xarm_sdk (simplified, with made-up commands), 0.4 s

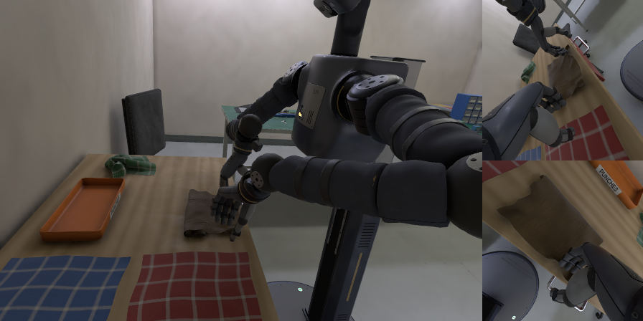R 280 -62 843, -42 -3 -91, 91 7 -42, 44, tips 15 17 125, 21 76 125, 4 77 125, -12 77 121, -27 79 109. L 350 197 882, 26 0 -97, -7 100 -1, 44, tips 15 -17 124, 21 -76 125, 4 -76 125, -13 -76 122, -28 -79 109. Base. Camera 460 771 1279, -19 -91 -36, -98 16 9
right.set_servo_cartesian([279.7, -61.9, 842.7, -155.3, -0.1, 94.6])
right.set_gripper_position(392)
right.move_thumb(15.1, 16.9, 124.6)
right.move_index(21.0, 75.8, 125.0)
right.move_middle(3.7, 76.5, 125.5)
right.move_ring(-12.5, 76.7, 121.5)
right.move_little(-27.3, 78.7, 108.8)
left.set_servo_cartesian([350.3, 196.7, 882.4, -179.1, 15.0, -175.6])
left.set_gripper_position(388)
left.move_thumb(15.3, -17.5, 124.3)
left.move_index(20.8, -76.2, 125.1)
left.move_middle(4.0, -76.5, 125.1)
left.move_ring(-12.7, -76.3, 121.8)
left.move_little(-27.8, -78.6, 109.4)
base.move(0.0, 0.0, 0.0)

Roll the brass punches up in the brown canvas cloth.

right.set_servo_cartesian([277.8, -61.6, 851.6, -155.2, 0.0, 94.6])
right.set_gripper_position(386)
right.move_thumb(15.0, 16.9, 124.9)
right.move_index(21.0, 75.8, 126.0)
right.move_middle(3.8, 76.8, 125.0)
left.set_servo_cartesian([350.6, 196.7, 882.8, -179.1, 15.0, -175.6])
left.move_thumb(15.5, -17.6, 124.3)
left.move_index(20.8, -76.3, 125.1)
left.move_middle(4.0, -76.6, 125.0)
left.move_ring(-12.7, -76.3, 121.7)
left.move_little(-28.0, -78.0, 109.1)
base.move(-0.1, 0.0, 0.0)
